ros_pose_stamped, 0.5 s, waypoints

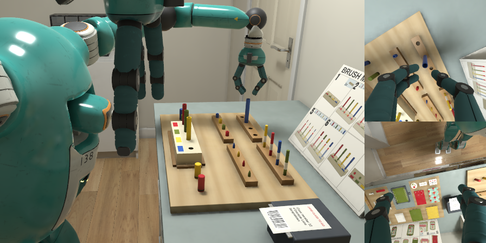R 321 -354 373, 0 0 -100, 0 100 0, 126, tips 0 -75 146, 12 74 147, -12 74 147. L 567 448 161, 0 -1 -100, 93 -38 0, 24, tips 0 21 146, 12 -20 147, -12 -20 147. Base. Camera 378 -688 493, -3 93 -37, 100 4 1
right_pose: {position: {x: 0.3211, y: -0.3543, z: 0.3733}, orientation: {x: 0.001, y: 1.000, z: 0.001, w: 0.002}}
right_gripper: {position: 0.1261}
right_thumb: {thumb_x: 0.0000, thumb_y: -0.0749, thumb_z: 0.1456}
right_index: {index_x: 0.0115, index_y: 0.0736, index_z: 0.1467}
right_middle: {middle_x: -0.0115, middle_y: 0.0736, middle_z: 0.1467}
left_pose: {position: {x: 0.5668, y: 0.4479, z: 0.1606}, orientation: {x: 0.830, y: 0.557, z: -0.002, w: 0.002}}
left_gripper: {position: 0.0239}
left_thumb: {thumb_x: 0.0000, thumb_y: 0.0208, thumb_z: 0.1461}
left_index: {index_x: 0.0115, index_y: -0.0204, index_z: 0.1469}
left_middle: {middle_x: -0.0115, middle_y: -0.0201, middle_z: 0.1467}
base: {forward: 0.0000, left: 0.0000, turn_left: 0.000}

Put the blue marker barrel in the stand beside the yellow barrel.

right_pose: {position: {x: 0.3211, y: -0.3543, z: 0.3732}, orientation: {x: 0.001, y: 1.000, z: 0.001, w: 0.002}}
left_pose: {position: {x: 0.5667, y: 0.4481, z: 0.1550}, orientation: {x: 0.830, y: 0.558, z: 0.000, w: 0.002}}
left_gripper: {position: 0.0240}
left_index: {index_x: 0.0115, index_y: -0.0205, index_z: 0.1469}
left_middle: {middle_x: -0.0115, middle_y: -0.0200, middle_z: 0.1467}
base: {forward: -0.0001, left: 0.0001, turn_left: 0.000}
